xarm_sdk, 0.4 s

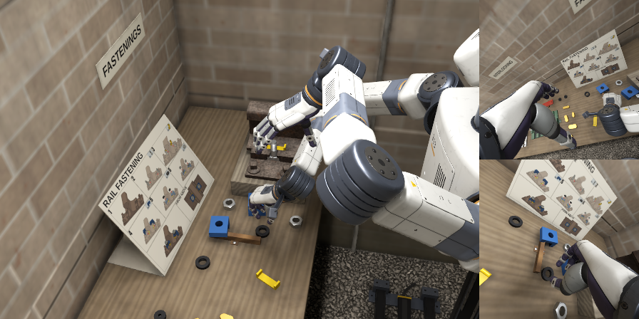R 509 -195 109, -3 -7 -100, 87 -49 1, 13, tips 15 27 124, 15 66 125, 7 44 75, -10 41 66, -22 39 59. L 446 -68 503, 0 0 -100, -100 0 0, 96, tips 15 12 123, 21 -106 124, 4 -106 125, -13 -107 122, -28 -104 102. Base. Camera 458 796 1223, 8 -74 -66, -100 -6 -6
right.set_servo_cartesian([508.5, -195.2, 109.1, 179.6, 4.2, 60.6])
right.set_gripper_position(113)
right.move_thumb(15.1, 27.2, 124.1)
right.move_index(15.4, 66.3, 125.2)
right.move_middle(6.6, 43.6, 74.8)
right.move_ring(-9.7, 40.6, 65.6)
right.move_little(-21.7, 39.3, 59.3)
left.set_servo_cartesian([446.2, -68.5, 503.3, -180.0, 0.0, -90.0])
left.set_gripper_position(850)
left.move_thumb(15.0, 12.0, 123.1)
left.move_index(21.1, -105.6, 124.2)
left.move_middle(3.9, -106.2, 125.3)
left.move_ring(-12.6, -106.9, 121.5)
left.move_little(-28.2, -104.4, 102.2)
base.move(0.0, 0.0, 0.0)

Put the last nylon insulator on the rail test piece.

right.set_servo_cartesian([517.1, -98.4, 79.1, 179.9, -5.9, 54.5])
right.set_gripper_position(116)
right.move_thumb(15.3, 27.0, 124.2)
right.move_index(15.4, 66.3, 125.1)
right.move_middle(6.5, 42.9, 74.2)
right.move_ring(-9.8, 40.6, 65.4)
right.move_little(-21.5, 39.3, 59.0)
left.set_servo_cartesian([446.2, -68.3, 503.1, -180.0, 0.0, -90.0])
base.move(0.0, 0.1, 0.0)
